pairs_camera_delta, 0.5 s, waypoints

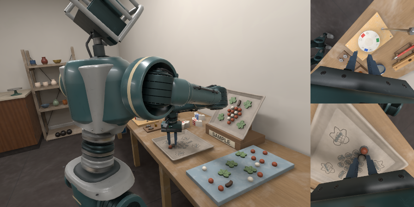R 97 219 1032, 8 96 28, -98 2 21, 24. L -135 -68 1404, 9 96 27, 52 -28 80, 30. Base. Camera 528, -8 -96 -27

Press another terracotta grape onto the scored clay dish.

R: position x=+21 y=-32 z=-75 rotation rx=+1.2 ry=+19.8 rz=+5.9 grip=+5 | L: position x=+0 y=+0 z=+0 | base forward=+0 left=+0 turn_left=+0.0
